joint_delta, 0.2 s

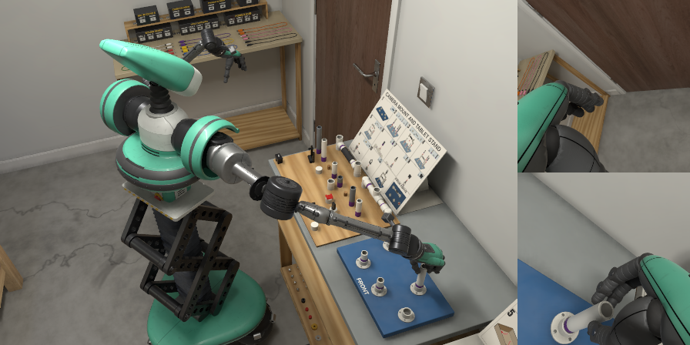R joints 78 106 -103 50 140 -39 -42, 208 -849 130, 3 -2 -100, 82 -57 3, 16, tips 15 30 124, 24 62 125, 6 61 125, -11 43 56, -22 42 51. L joints 65 35 -37 109 43 -104 42, 533 157 307, 0 0 -100, -100 0 0, 96, tips 15 12 123, 21 -106 124, 4 -106 125, -13 -107 122, -28 -104 102. Torso joints 285. Base. Camera -707 -1075 1298, 55 51 -66, 63 -77 -7

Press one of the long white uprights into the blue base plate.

R500500499500500500500503t500498500i500502500m500501500r500500500l500500500
